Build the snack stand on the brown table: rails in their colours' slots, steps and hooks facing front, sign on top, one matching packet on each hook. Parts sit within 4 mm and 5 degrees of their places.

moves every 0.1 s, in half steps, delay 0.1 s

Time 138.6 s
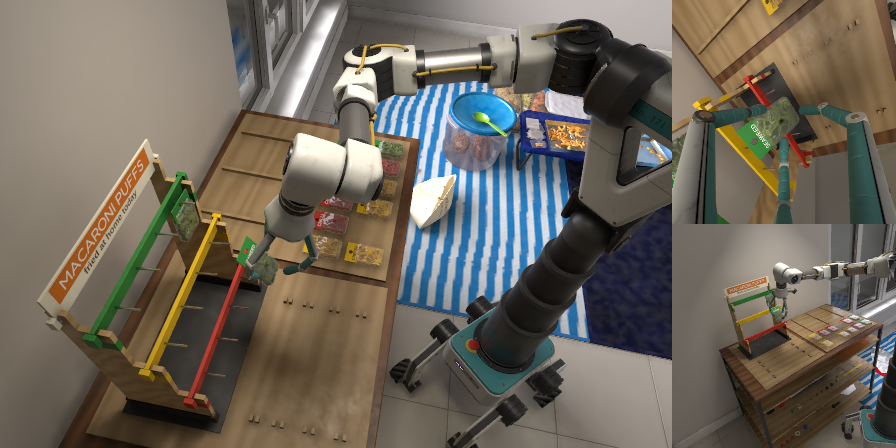C552 R473685368470595506529515406058t500464699i529517699m468519700e521635450

R466456362510500549500
R464456362510500549500e516476362
R458460369510498549500
R447462381509498548500
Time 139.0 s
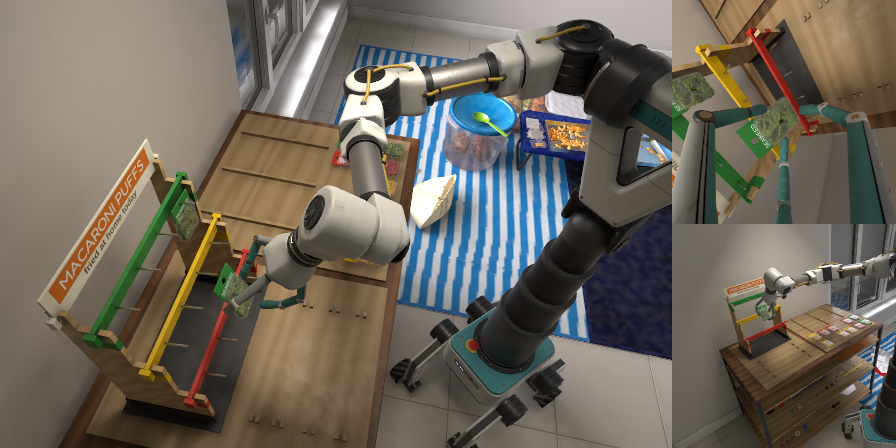C552 R466678347447584511524527407058t500464699i529517699m468519700e522632428

R431472411507496540500
R418484442506496532500
R410492474503496522500
R411500497502496514500
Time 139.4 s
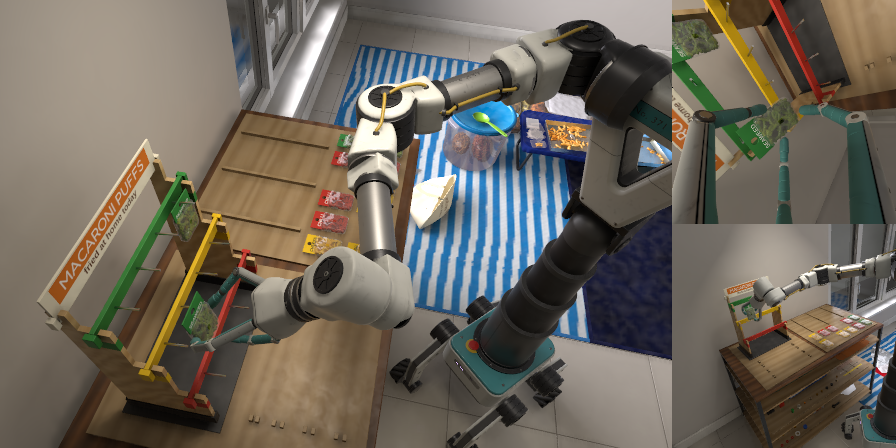C552 R455672331430570514518536409058t500464699i529517699m468519700e527629410

R423502508501498510500
R439504511
R461502508
hold
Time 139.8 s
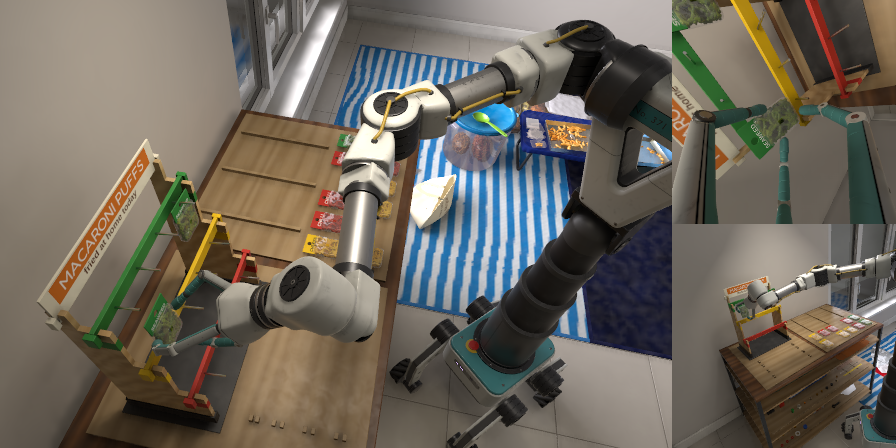C552 R441672331425565514517539409058t500464699i529517699m468519700e528629407

hold
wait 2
R504496501
hold
hold
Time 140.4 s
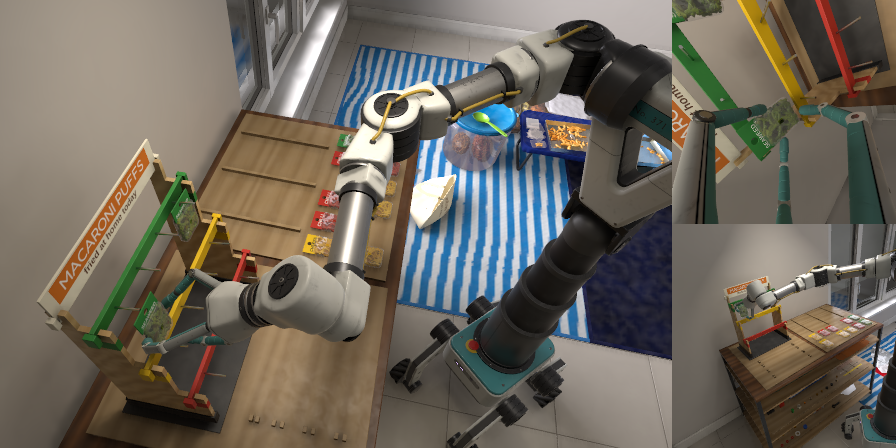C552 R438673332425564514517539409058t500464699i529517699m468519700e528629406

hold
R495498504498498501500
R485498507
R475502508
R469504508
R466506507
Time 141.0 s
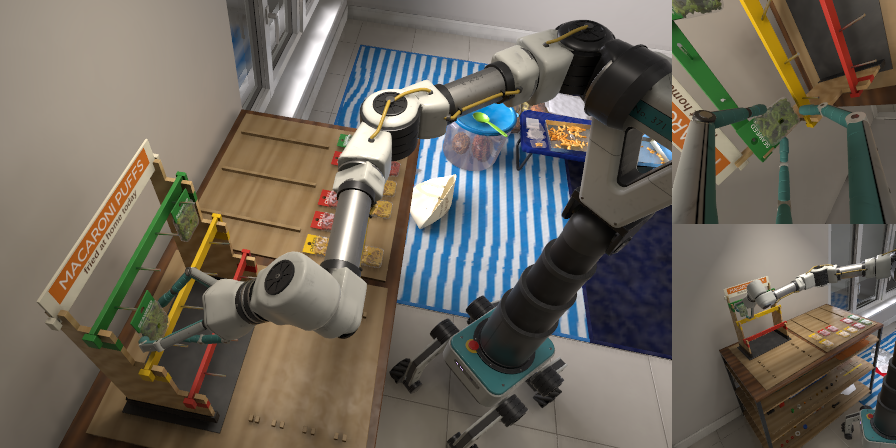C552 R436673332424564512517538409058t500464699i529517699m468519700e528629407

R466506507
R475508506
R485508505
hold
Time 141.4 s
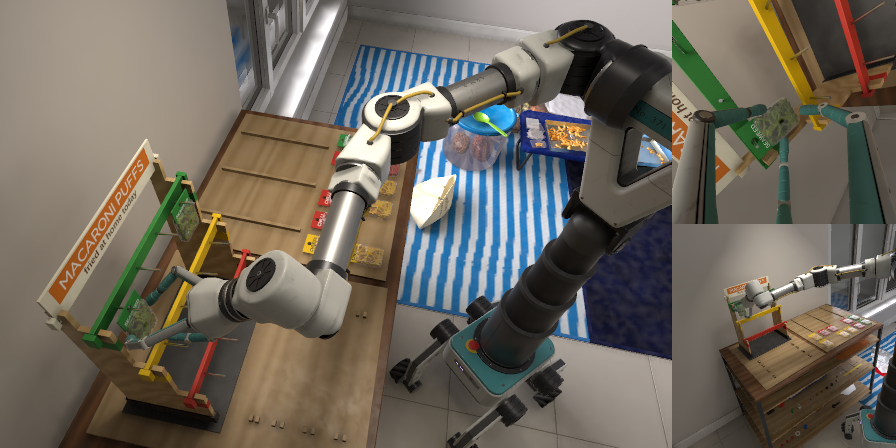C552 R430674333425564512517538409058t500464699i529517699m468519700e529630405

hold
hold
hold
hold
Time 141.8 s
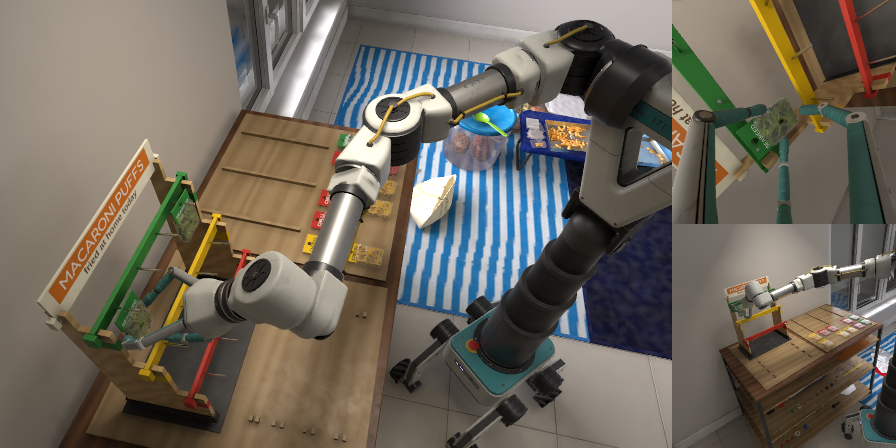C552 R429675333424564512517538409058t500464699i529517699m468519700e529630405

R504498499
hold
hold
hold
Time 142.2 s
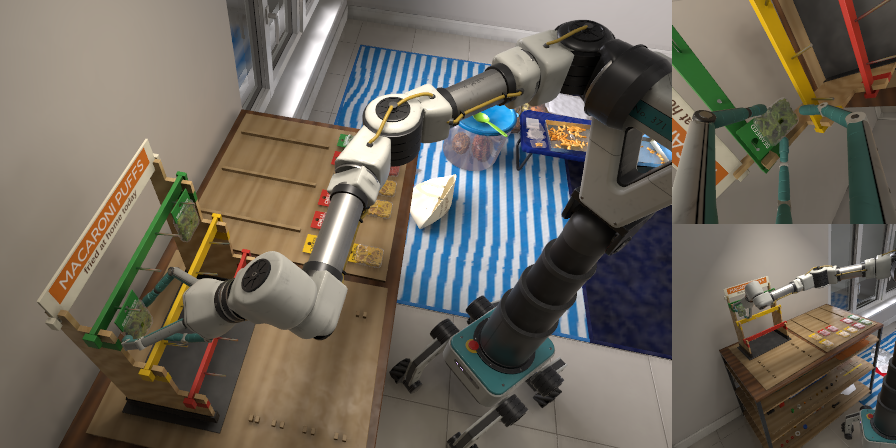C552 R429676333424564512517538409058t500464699i529517699m468519700e529630405

Rt500502500m502497499
Rt500501500m501499500
Rt500499500m499500500
Rt500499500i501501500m499501500
Rt500498500i502501500m498501500
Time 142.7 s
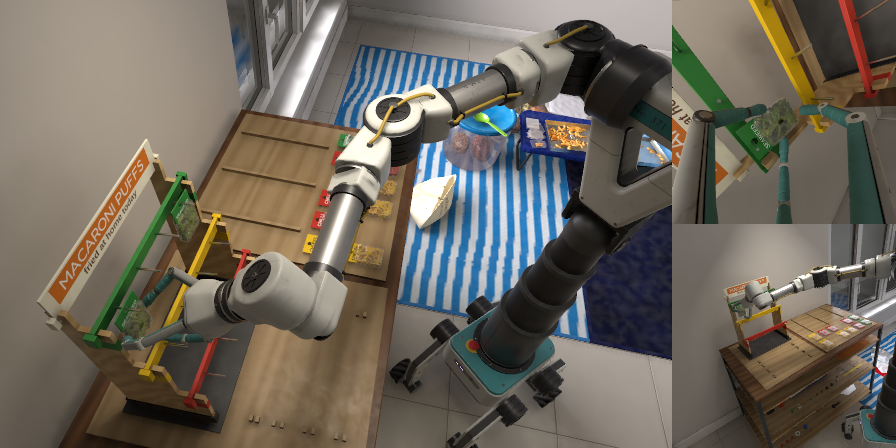C552 R429676333424564512517538409059t500463699i529517699m467519700e529630405

hold
hold
Ri503502500
Ri503502500
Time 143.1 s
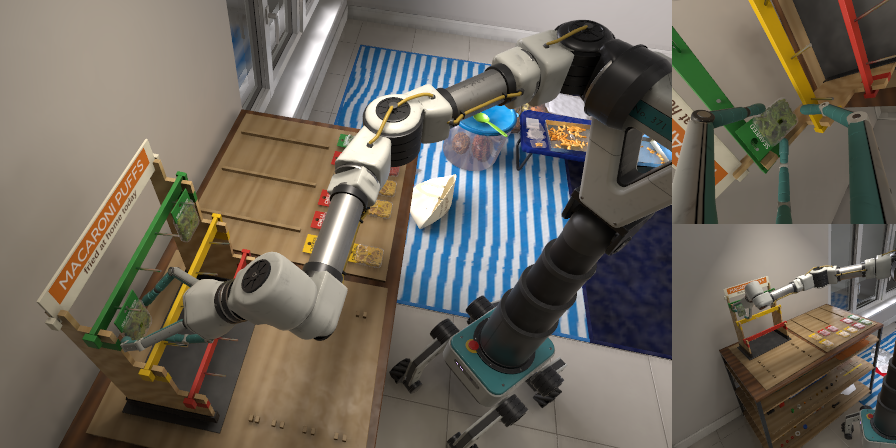C552 R429676333424564512517538409063t500461699i530518699m466520700e529630405

Ri503502501
hold
hold
R516486499
R530476496e495490512
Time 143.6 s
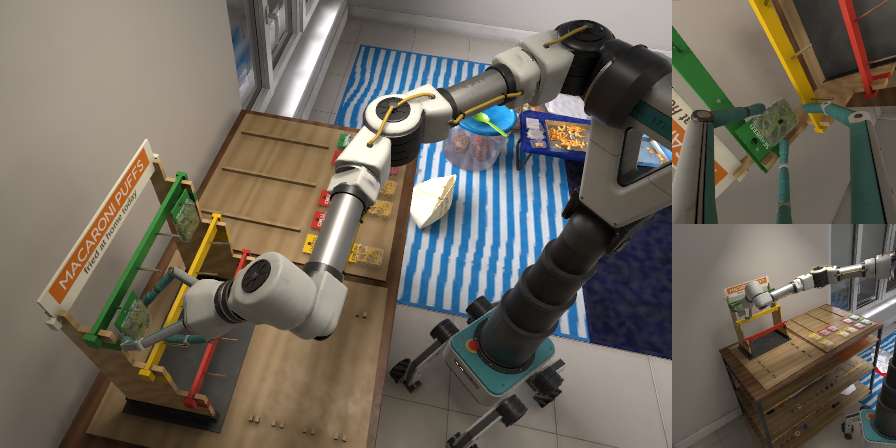C552 R429676333424564512517538409066t500461699i534520700m466520700e529630405

R558458492e490482520
R586450487e488482521
R615462484501502496500e491486524
R632482491499504490500t500497501i503501500m498501500
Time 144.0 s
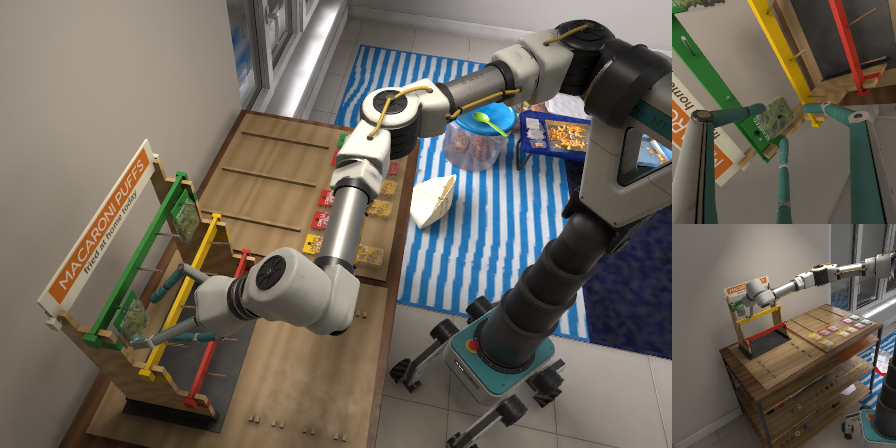C552 R436671332424564512517538409066t500461699i534520700m466520700e528628408

R633502520498504480500t500495501i504502500m496502500
R622516557495504472500
R596524597495504464500t500498500m498501500
R573528623493502458500
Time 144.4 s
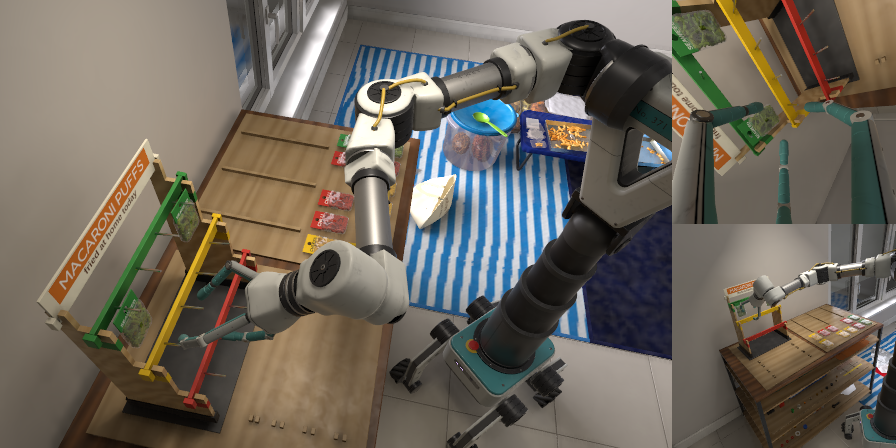C552 R456670334430570512519535408073t500457700i537521700m463522700e525629415

R555528638492502456500
R547530645492502456500e485516643
R543530646492502456500e494508649
R543530646492502456500e501504647
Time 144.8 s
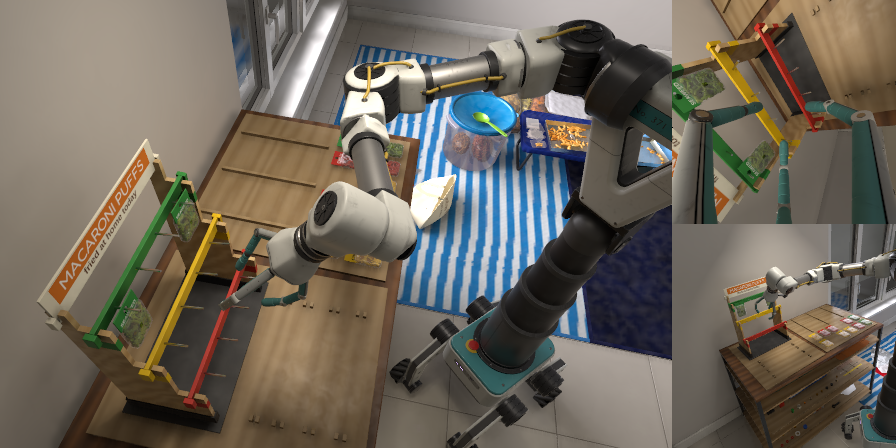C552 R467676353446584509525526407074t500456700i538522700m462522700e521633435

R543530646492502456500e511506644
R544532643493502458500
R542530644493500460500
R544532643494500462500
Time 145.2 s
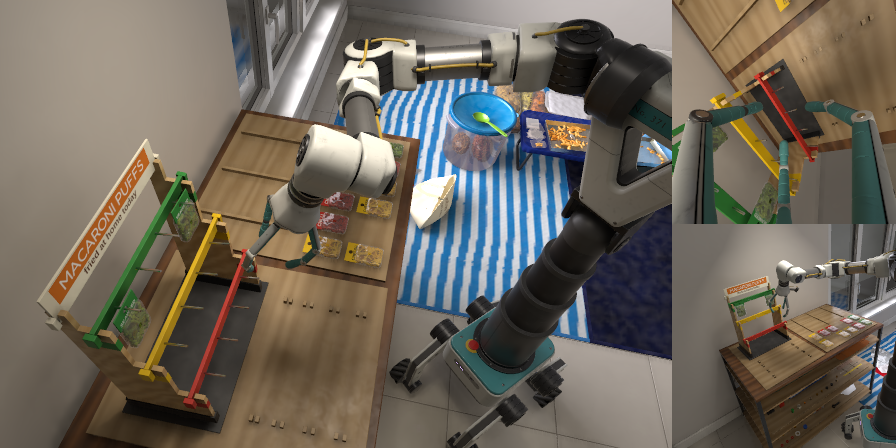C552 R474682376467594506529516406074t500456700i538522700m462522700e522633458

R542532644492500463500
R544532643493502465500
R542532644493502465500
R544534643493502466500
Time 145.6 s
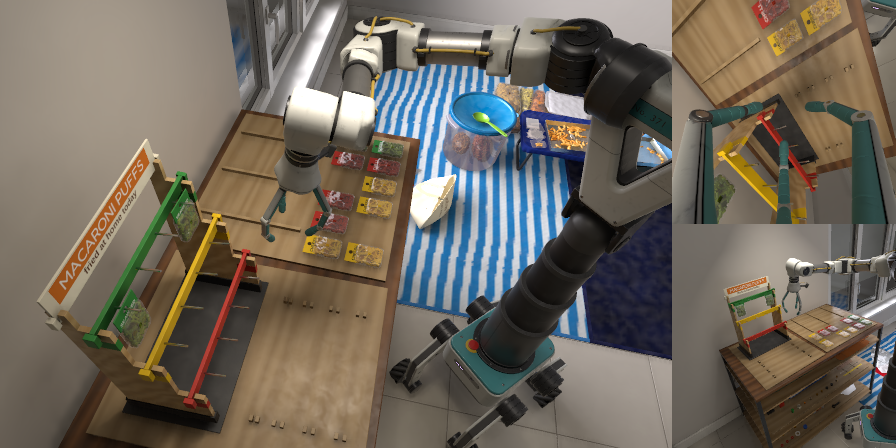C552 R482688399486599502531506405074t500456700i538522700m462522700e528633480

R544534643493500466500
R544534643494500468500
R544534643495500470500
R544534643495500470500
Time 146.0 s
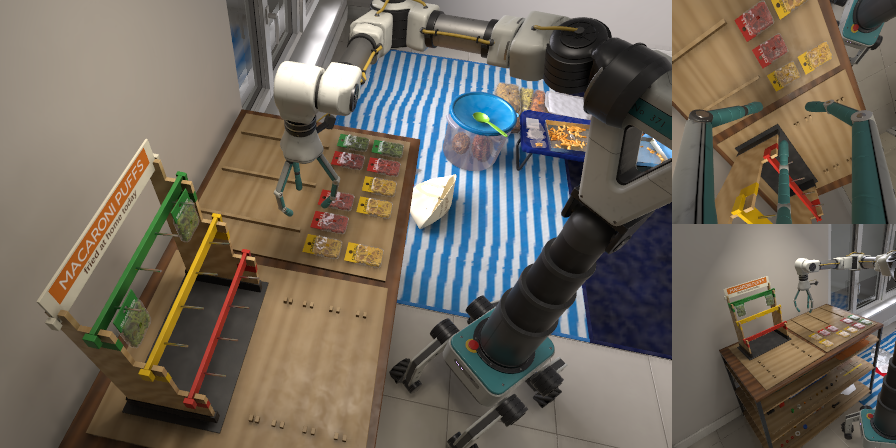C552 R489694421504600498531497405074t500456700i538522700m462522700e537630499

R544534643495500472500
R545534645495500472500
R544534643496500474500
R545534645496502476500
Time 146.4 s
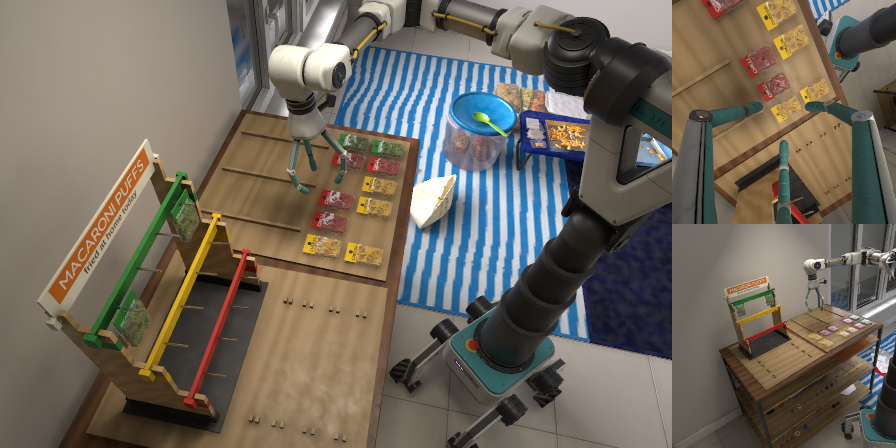C552 R497700444520598495530489405074t500456700i538522700m462522700e548624512

R546534643496502476500
R546534643495502478500
R546536643495500478500
R547536645496500480500
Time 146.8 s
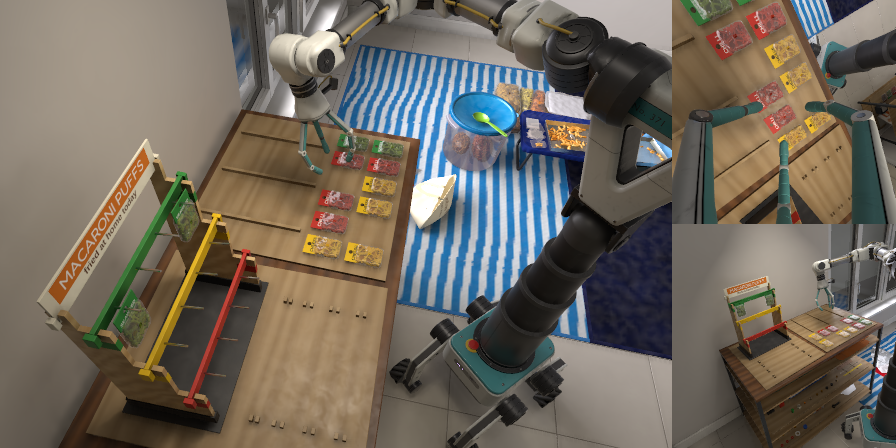C552 R504705466533594492527483405074t500456700i538522700m462522700e557618521

R547536645496500482500
R547536645498500482500
R547536645499500484500e519492513
R548536642499500484500e513500508
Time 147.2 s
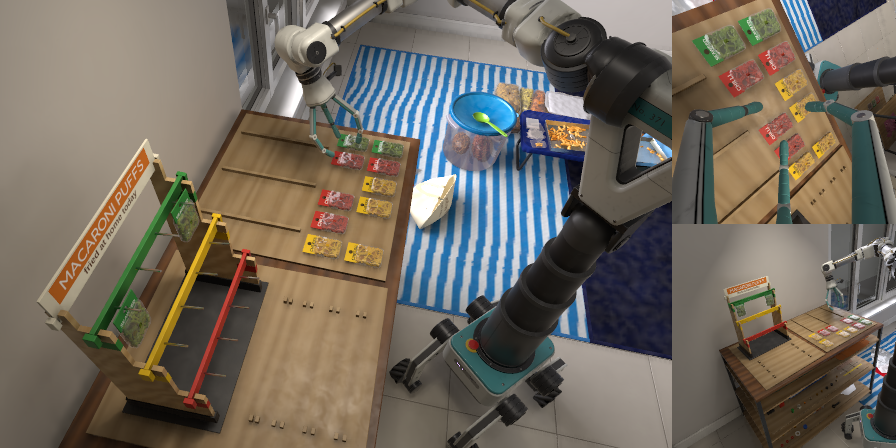C552 R512711489542590490525477406074t500456700i538522700m462522700e563612525

R548536642497500484500
R547538640498500486500
R544550629498500486500
R539564615498498488500
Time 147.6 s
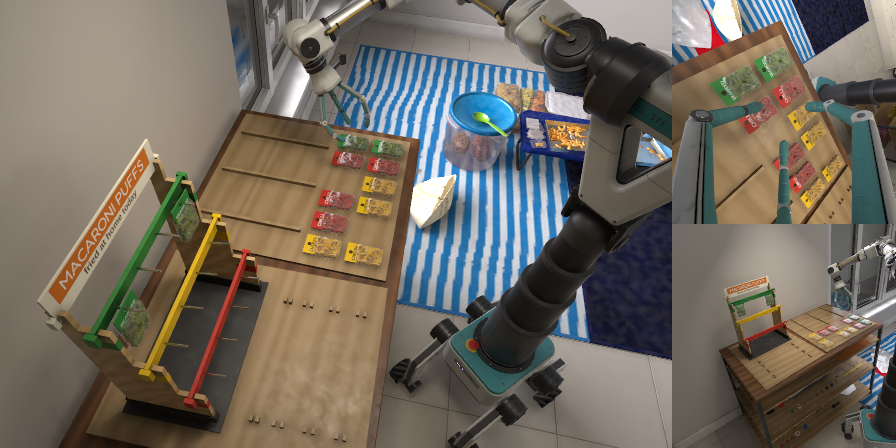C552 R519717511550586488523473406074t500456700i538522700m462522700e565612526

R531582589499498492500
R523592564500498494500
R514586537
R510570518
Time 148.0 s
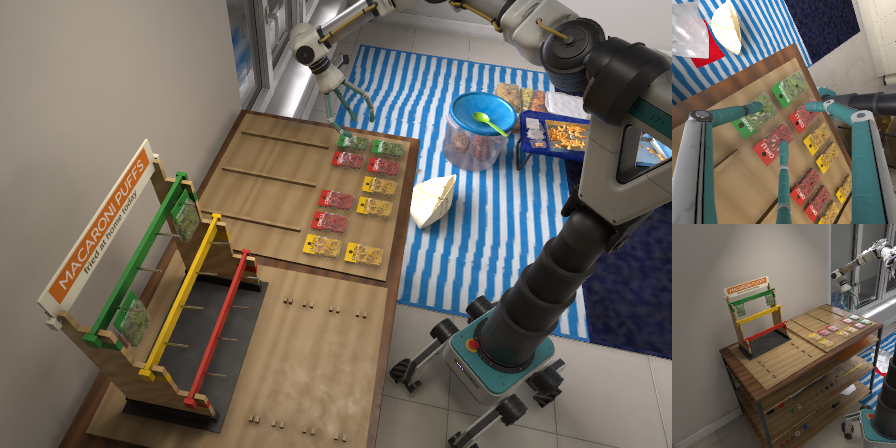C552 R524729527555582487521471407074t500456700i538522700m462522700e561617524

R506544506
hold
hold
hold
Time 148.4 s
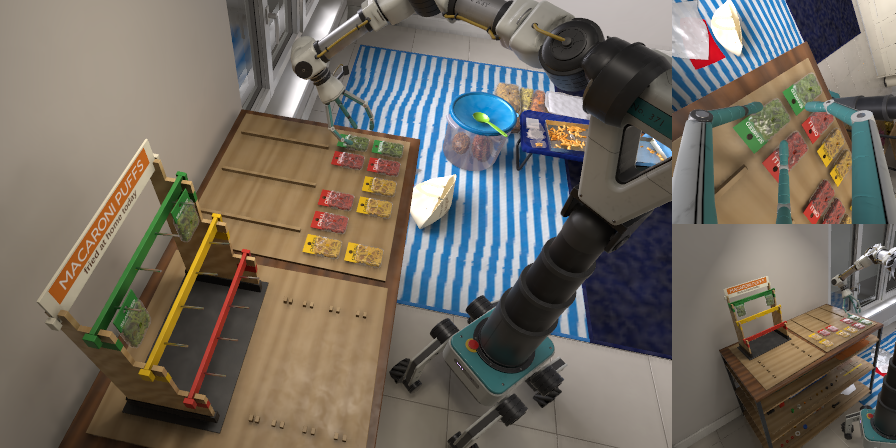C552 R525738529556582487521471407074t500456700i538522700m462522700e558623521

hold
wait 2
R504510499
R504524499t500503500i497499500m503499500
R504536499t500505500i496497500m504498500
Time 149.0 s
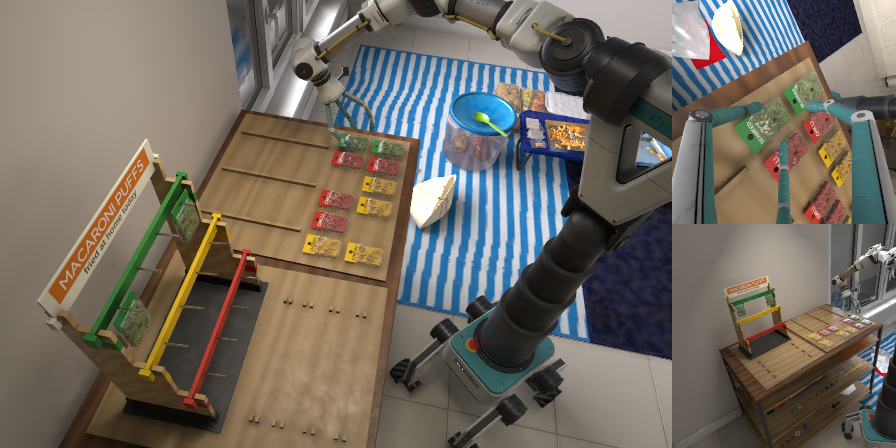C552 R525739529556582487521471407074t500456700i537522700m462522700e558623521

R504538499t500505500i496497500m504497500
R504528499t500505500i496497500m504497500
R504514499t500505500i496498500m504497500
Rt500504499i496498499m504498499
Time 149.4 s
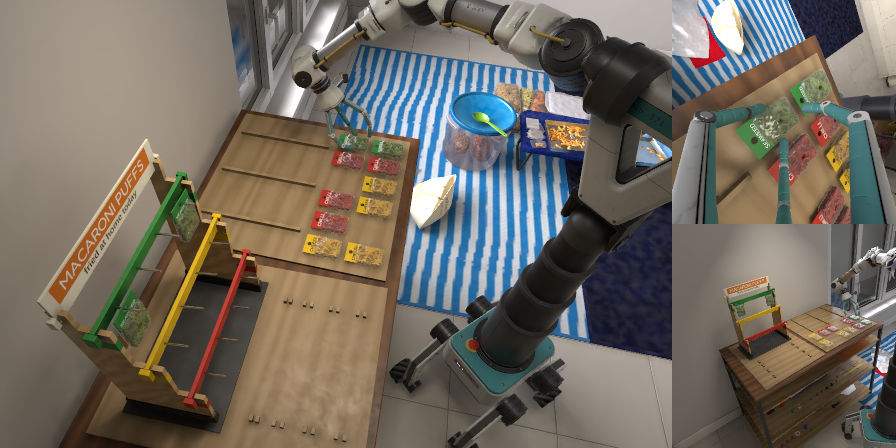C552 R525745530556582487521471407063t500462700i533518700m467520700e556627519

Rm503497499
Rt500502499
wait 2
R504482499
R503460497
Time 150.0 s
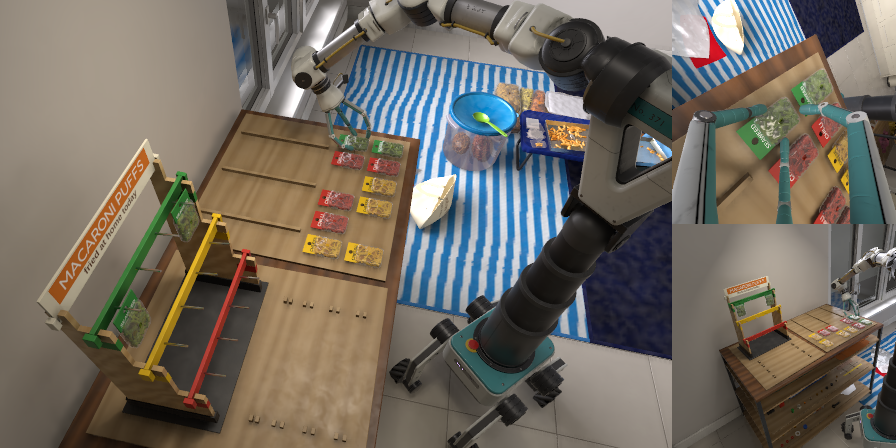C552 R525745530556582487521471407059t500464699i529517699m468520699e555627519

R502424493
R500392485501500502500
R492378461502500506500
R483380434502500508500
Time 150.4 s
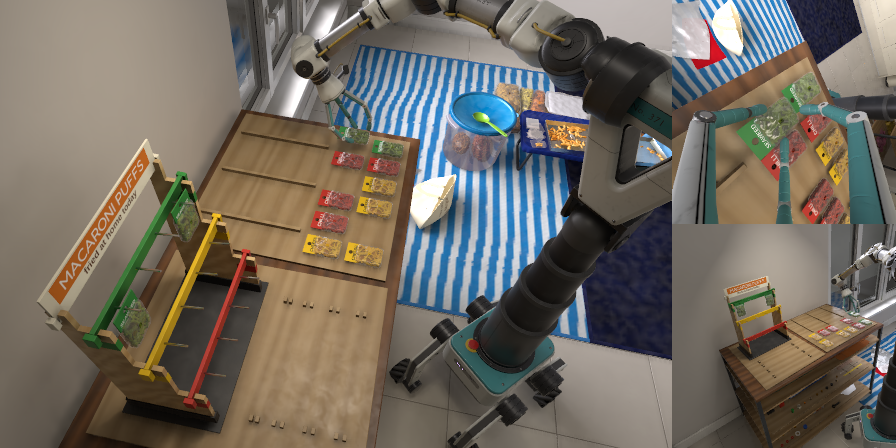C552 R524734528555582488522471407059t500464699i529517699m468520699e558621522

R472402402502500512500m501496500
R466424381502500512500
R461442366502500514500
R460450362503500516500
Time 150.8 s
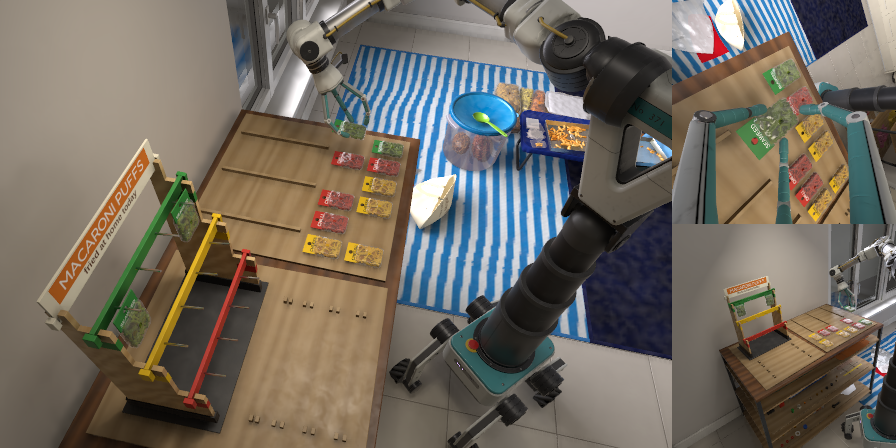C552 R520720514550586489524474406059t500463699i529517699m467519699e565612526

R459452360504500518500
R459454360504500518500
R461454359502502520500
R459454360502500520500
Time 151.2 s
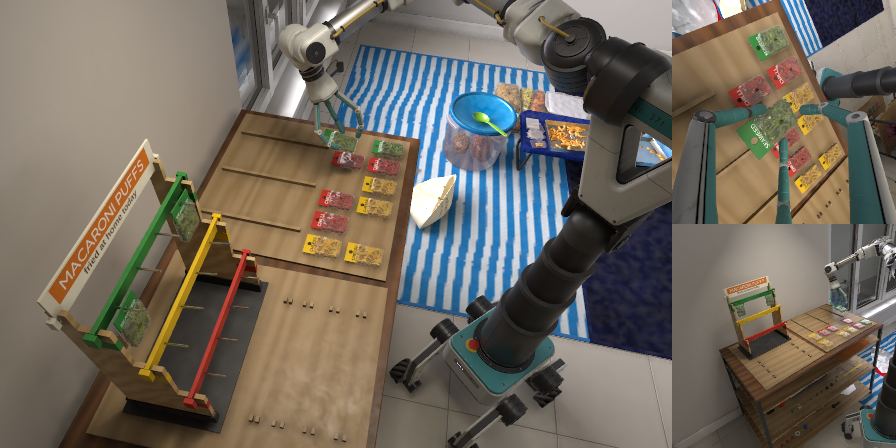C552 R512713493542590492526479406059t500463699i529517699m467518699e564612525

R461454361503500522500m503498499
R461454359503500522500
R461454359504500524500
R461454359504500524500
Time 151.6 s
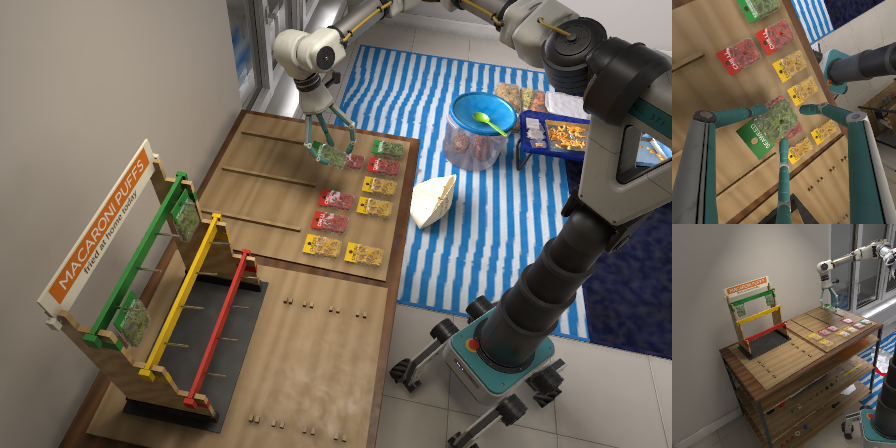C552 R505707471532595494528484405059t500463699i529517699m467519699e560615523

R461454359504500526500
R463454359505500528500e444538451
R463454359505500530500e442532445
R463454361505500530500
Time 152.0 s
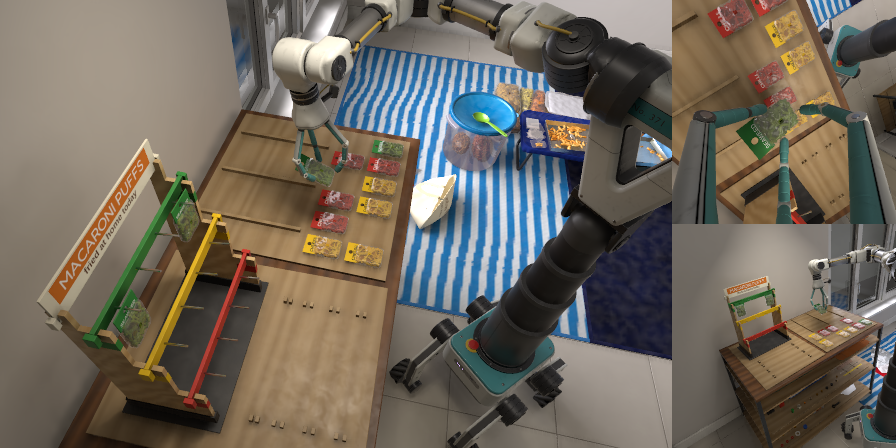C552 R498700449518598496530491405059t500463699i529517699m468519699e552622516

R463454361506500532500
R463456361506500532500
R463456359507500534500
R463456359505498534500
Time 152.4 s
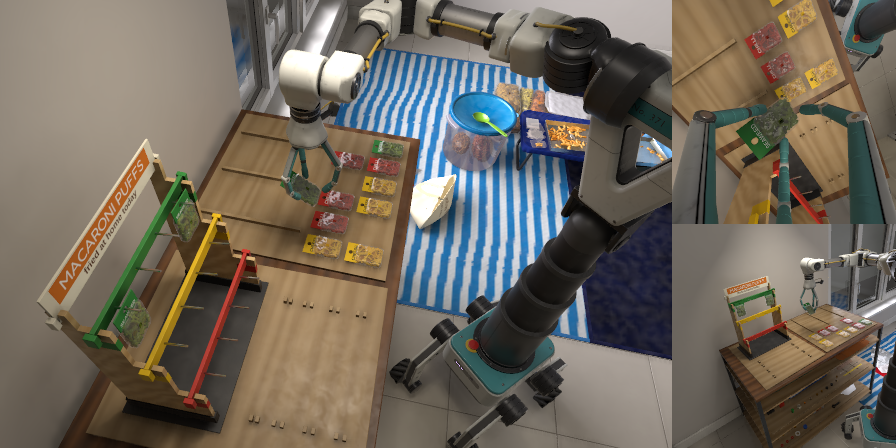C552 R490694428502600500531499405059t500463699i529517699m468519699e542627505

R465456358505498536500
R465456360506498538500
R465458360508500537500
R465458360508500539500
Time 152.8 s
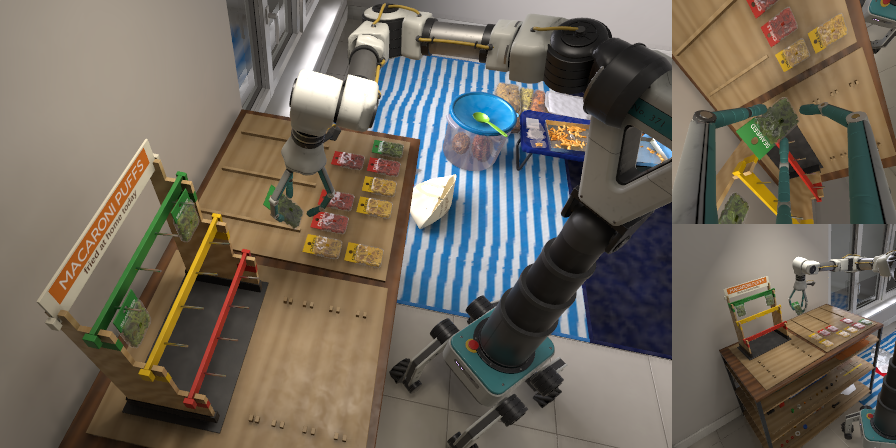C552 R483688406483598503531508405059t500463699i529517699m468519699e532632489

R465458358508500539500
R465458360507500542500
R465458360508498544500e470500369
R465460360508498546500
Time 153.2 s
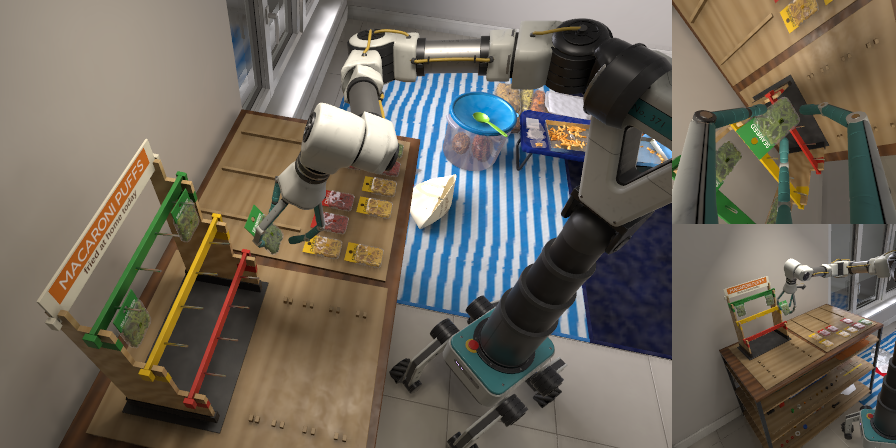C552 R475681384463593508528519406059t500463699i529517699m468519699e524635468

R465460360508498546500
R463462361508498546500
R457464367508498546500
R449468380508498544500
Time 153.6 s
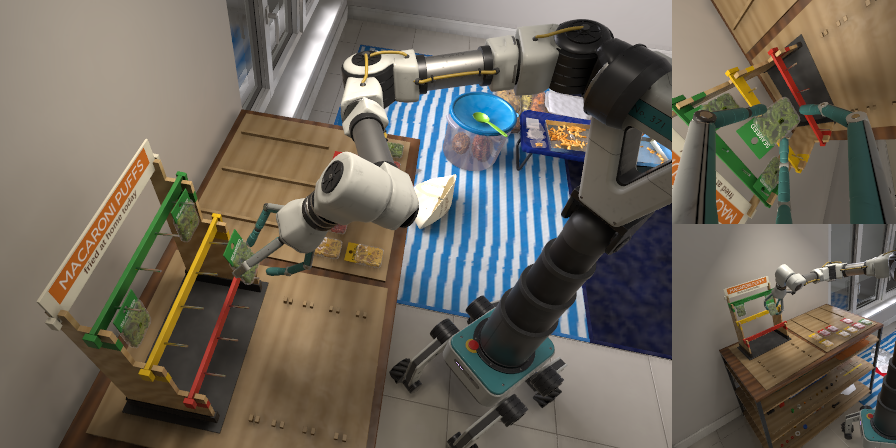C552 R467675363442581511523530407059t500464699i529517699m468519699e521634446

R434478408505500536500
R420488440505500528500
R412498474502500520500e503490465
R413504497502498514500
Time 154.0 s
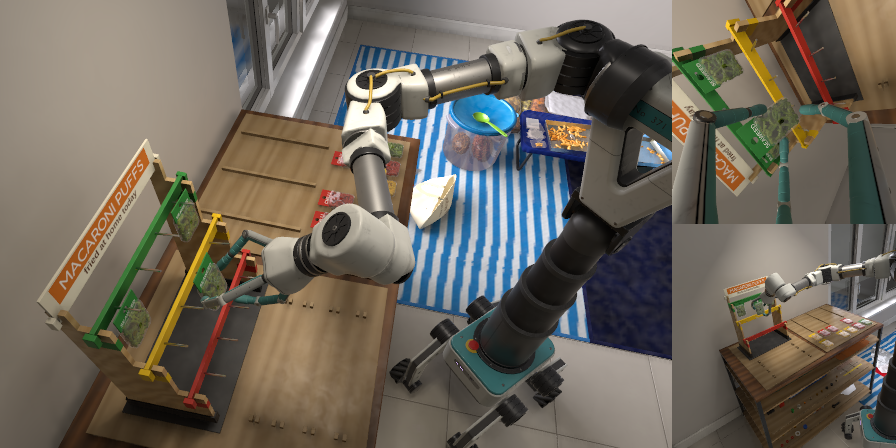C552 R456671348428568514517537409059t500464699i529517699m468519699e522633428

R423508508
R440506509
R462502506
R482500504499500503500
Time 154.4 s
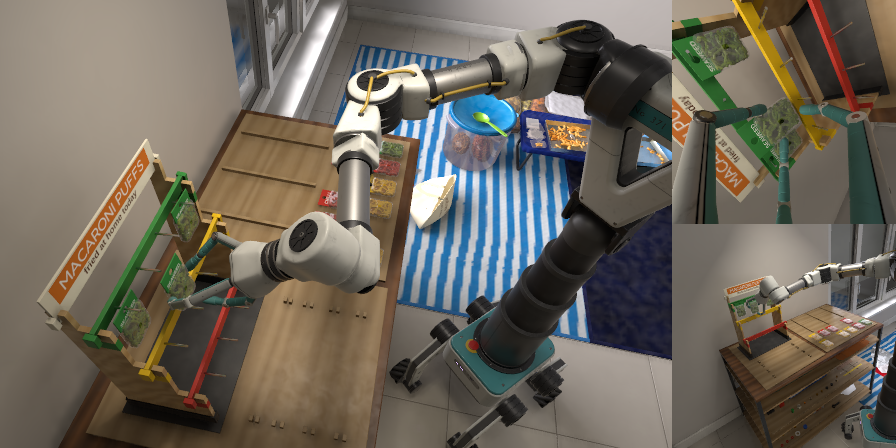C552 R443672349425565515516538409059t500464699i529517699m468519699e523632426

R496498501
hold
R504498499501500502500
hold
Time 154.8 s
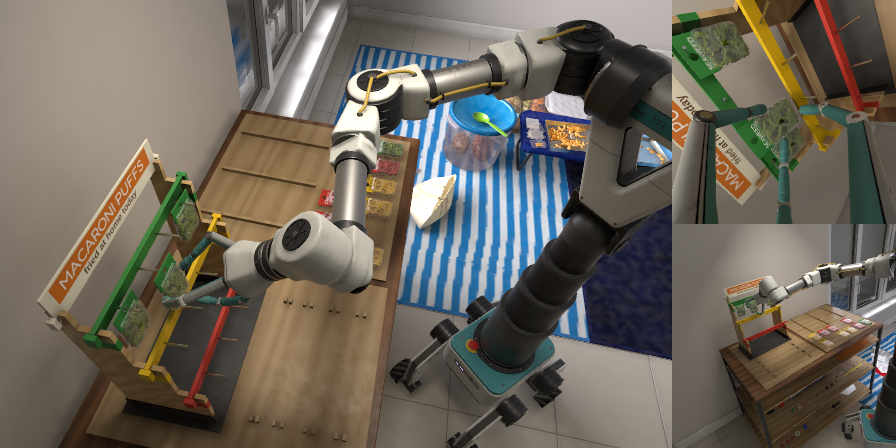C552 R441673349425565514515538409059t500464699i529517699m468519699e523632426

hold
R504496501
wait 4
R494500500499498498500
R486504502
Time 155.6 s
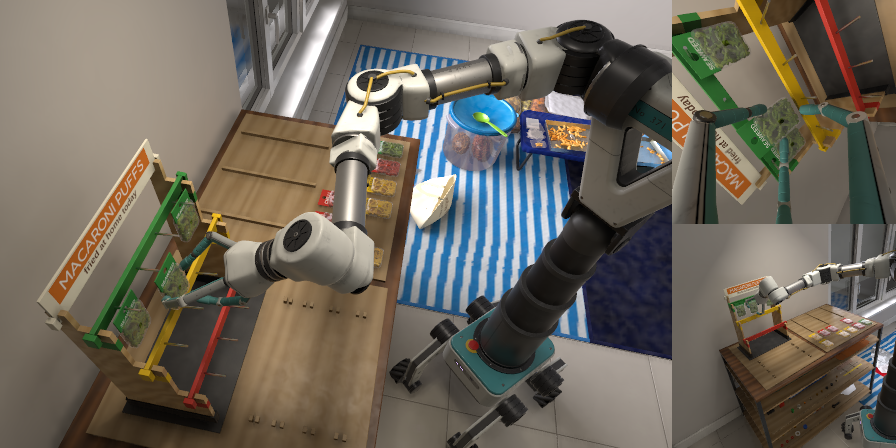C552 R441673350425564515515538409059t500464699i529517699m468519699e523632426

R475504506
R468504506
R465504507
R466504507
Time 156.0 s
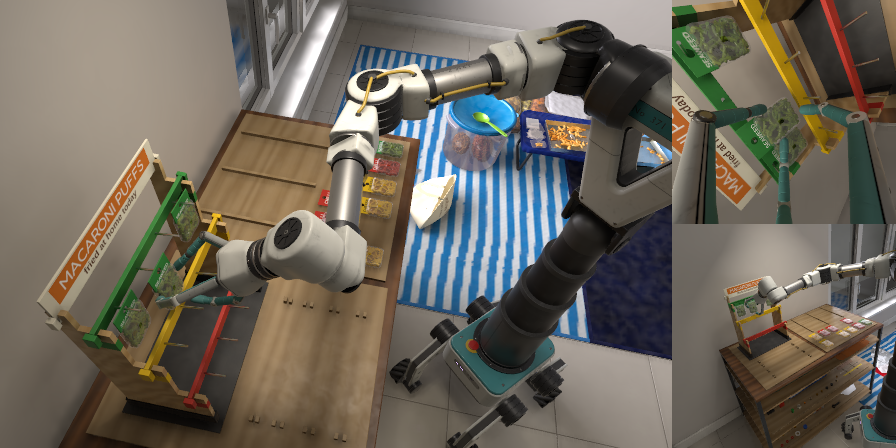C552 R438674350425565514516538409059t500464699i529517699m468519699e523632426

R474506504
R484506503
R496506501
R501502502
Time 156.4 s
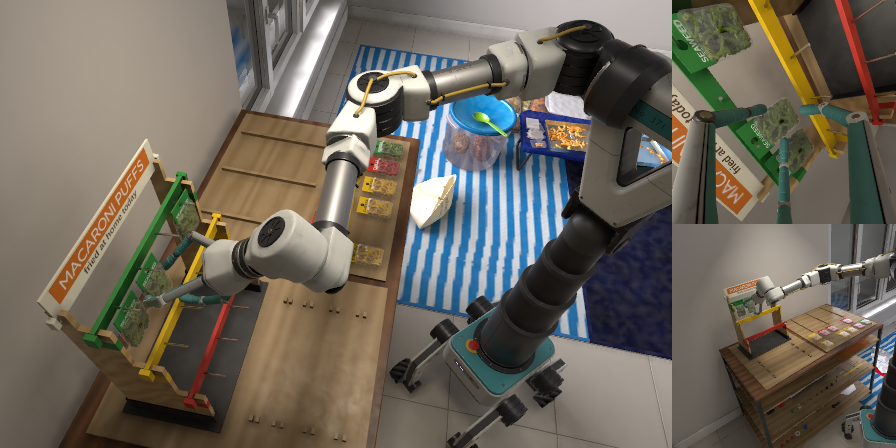C552 R433675351425565514516538409059t500464699i529517699m468519699e523632425

hold
hold
hold
hold
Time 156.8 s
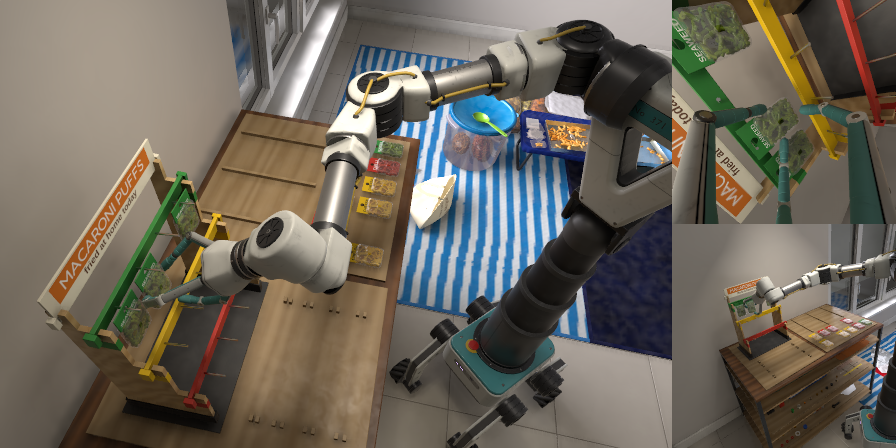C552 R433675351425565514516538409059t500463699i529517699m467519699e523633425

hold
Rt500501500m501498500
Rt500499500m500500501
Ri501501500m499501500
Rt500498500i502501500m499501500
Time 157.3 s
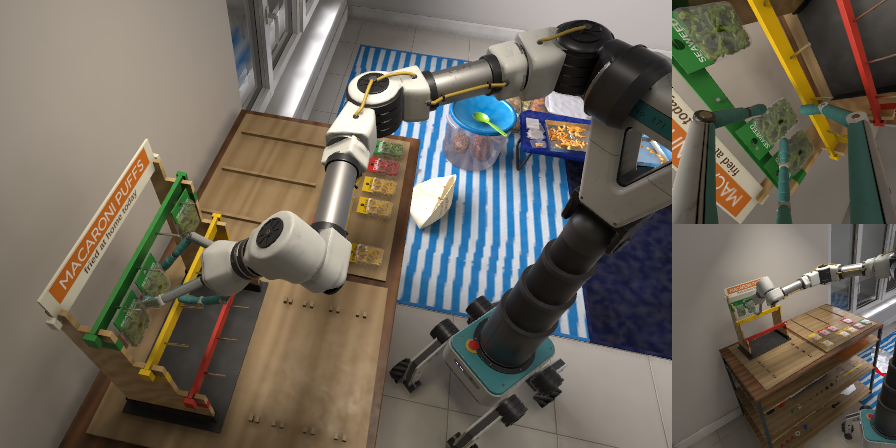C552 R433676351425565514516538409060t500463699i529517699m467519700e523633425

Rt500498500i503502500m498501499
Rt500497500m498501500
Ri504502500
hold
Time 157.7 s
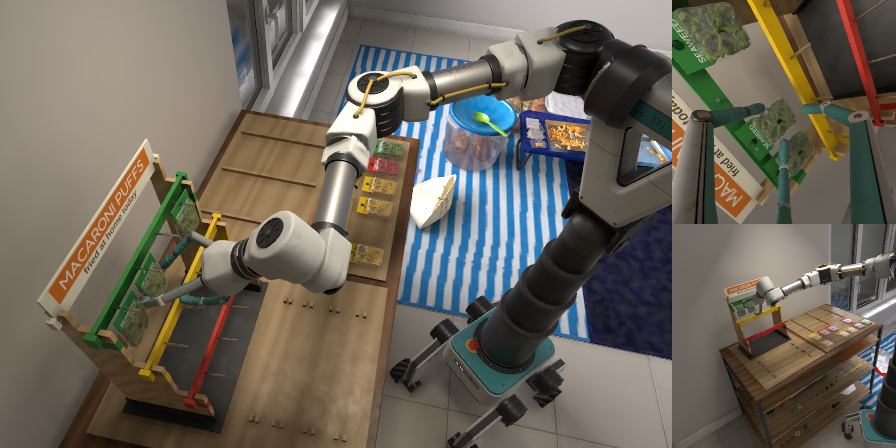C552 R433676351425565514516538409066t500460699i532519699m465521699e523633425

hold
hold
R516486497i501501501
R532474494
